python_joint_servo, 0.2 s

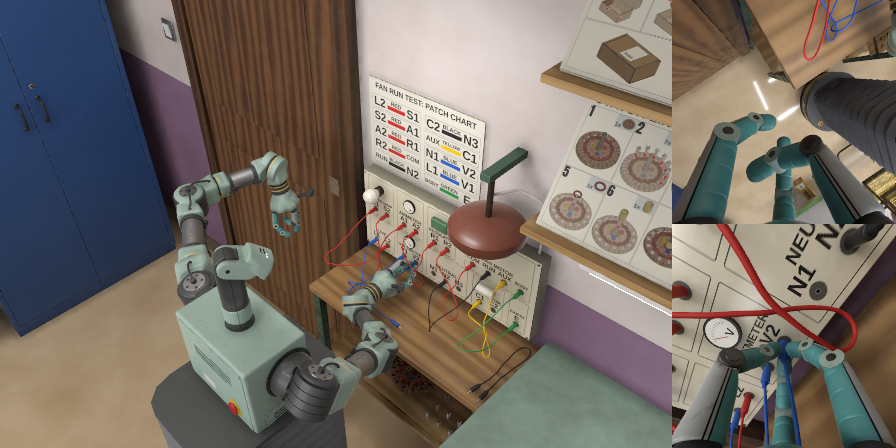R joints 56 -11 -89 51 -15 -80 -51, 702 111 90, 100 -2 0, 0 0 -100, 5, tips 0 -11 145, 9 5 146, -8 5 146. L joints 101 65 -100 80 -105 105 -109, 499 434 181, 0 -25 -97, -1 -97 25, 29, tips 0 -29 103, 16 -9 146, -17 -10 146. Torso joints 350. Base. Camera -453 -952 1551, 49 60 -63, 74 -67 -7
right.servo_j([0.974, -0.191, -1.556, 0.885, -0.267, -1.393, -0.890])
right.gripper.move(0.005)
right.move_thumb(0.000, -0.011, 0.145)
right.move_index(0.009, 0.005, 0.146)
right.move_middle(-0.008, 0.005, 0.146)
left.servo_j([1.765, 1.130, -1.743, 1.400, -1.825, 1.836, -1.905])
left.gripper.move(0.029)
left.move_thumb(0.000, -0.029, 0.103)
left.move_index(0.016, -0.009, 0.146)
left.move_middle(-0.017, -0.010, 0.146)
torso.move(0.350)
base.move(0.000, 0.000, 0.000)

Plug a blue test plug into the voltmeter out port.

right.servo_j([0.991, -0.207, -1.563, 0.824, -0.274, -1.350, -0.878])
right.gripper.move(0.019)
right.move_thumb(0.000, 0.010, 0.132)
right.move_index(-0.019, -0.011, 0.123)
right.move_middle(0.018, -0.011, 0.124)
left.servo_j([1.762, 1.124, -1.744, 1.390, -1.824, 1.836, -1.909])
left.move_index(0.016, -0.009, 0.147)
